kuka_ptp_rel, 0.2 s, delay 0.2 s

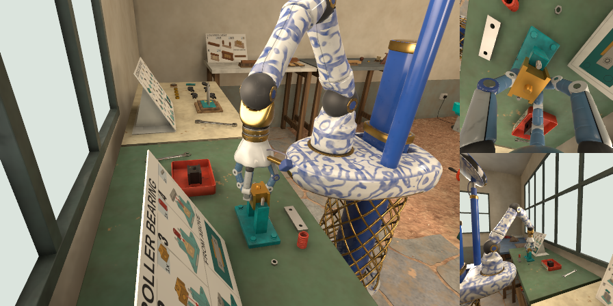R joints -16 28 23 103 -12 51 45, 435 263 105, 0 2 -100, 100 -1 0, 31, tips 0 -38 151, 12 11 142, -12 11 142. Torso joints 532. Base. Camera 624 802 508, -21 -86 -46, -97 22 2

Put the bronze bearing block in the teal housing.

PTP_REL {A1 -0.76, A2 2.07, A3 -0.91, A4 1.04, A5 -1.03, A6 -3.06, A7 0.81}
GRIP(16.0)
